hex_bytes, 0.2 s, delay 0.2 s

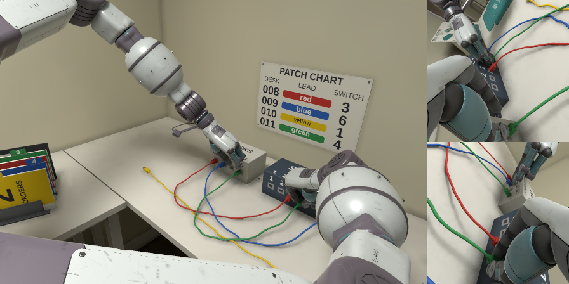R 277 551 721, 23 90 36, -70 -11 71, 1, tips 23 43 153, 24 71 155, 9 56 78. L 74 514 879, 35 90 25, -72 9 69, 9, tips 21 -38 153, 23 -79 155, 9 -55 92. Base. Camera 611, 0 44 90, 100 -1 0

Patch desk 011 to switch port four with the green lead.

7FE7FD7AE800800800FB680080080080080E8018008008008478B77A77A07ED73EE2C800800800800800800800800800800800800
